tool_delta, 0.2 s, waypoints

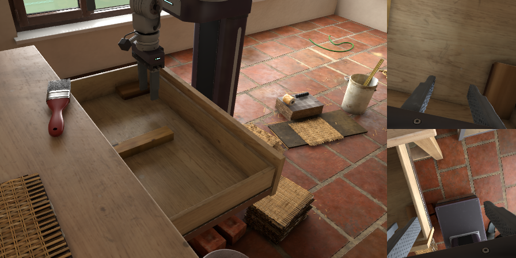R -324 331 1088, 0 100 0, -57 0 82, 110. L -110 539 914, 0 100 0, -57 0 82, 57. Camera 599, 3 60 80, 100 -5 0

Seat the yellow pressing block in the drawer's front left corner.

R500500500500500500500 L520459490500500500500
